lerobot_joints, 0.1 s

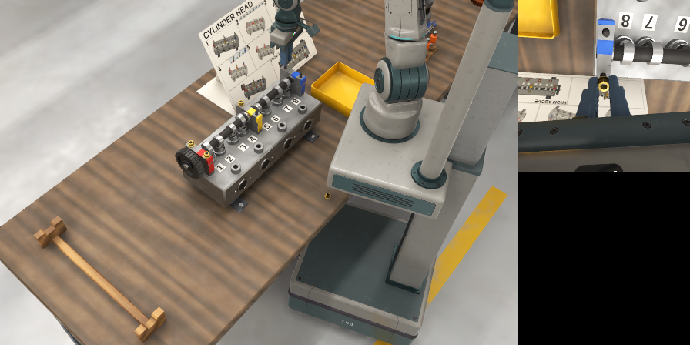R joints 60 18 50 131 -22 39 -163, 400 -96 222, -1 0 -100, 19 98 0, 12. Torso joints 594. Base. Camera 25 1101 1312, 22 -57 -80, -93 -36 0
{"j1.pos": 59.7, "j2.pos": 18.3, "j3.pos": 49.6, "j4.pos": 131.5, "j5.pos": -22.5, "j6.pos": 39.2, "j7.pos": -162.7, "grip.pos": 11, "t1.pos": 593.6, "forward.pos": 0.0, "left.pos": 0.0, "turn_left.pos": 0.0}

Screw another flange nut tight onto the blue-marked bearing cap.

{"j1.pos": 59.0, "j2.pos": 19.1, "j3.pos": 48.8, "j4.pos": 131.5, "j5.pos": -23.5, "j6.pos": 38.7, "j7.pos": -161.8, "grip.pos": 6, "t1.pos": 593.6, "forward.pos": 0.1, "left.pos": 0.0, "turn_left.pos": 0.0}
